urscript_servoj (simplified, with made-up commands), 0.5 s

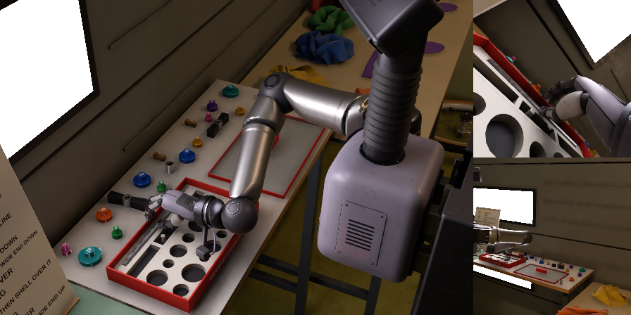R joints 83 26 62 124 -5 97 -66, 474 24 41, 62 1 -79, 79 1 62, 15, tips 13 26 105, 20 53 105, 5 53 105, -9 34 55. Torso joints 807. Base. Camera -88 762 914, 36 -70 -61, -89 -46 0
servoj([1.4535, 0.4497, 1.0908, 2.1648, -0.0786, 1.6867, -1.1527])
rq_move(208)
set_thumb([0.013, 0.026, 0.105])
set_index([0.020, 0.053, 0.105])
set_middle([0.005, 0.053, 0.105])
set_ring([-0.009, 0.034, 0.055])
set_torso([0.807])
set_base([0.000, 0.000, 0.0000])

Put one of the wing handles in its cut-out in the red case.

servoj([1.4609, 0.4309, 1.2098, 2.1403, 0.0898, 1.7589, -1.1589])
rq_move(158)
set_thumb([0.013, 0.018, 0.104])
set_index([0.020, 0.061, 0.105])
set_middle([0.006, 0.061, 0.105])
set_ring([-0.009, 0.034, 0.056])
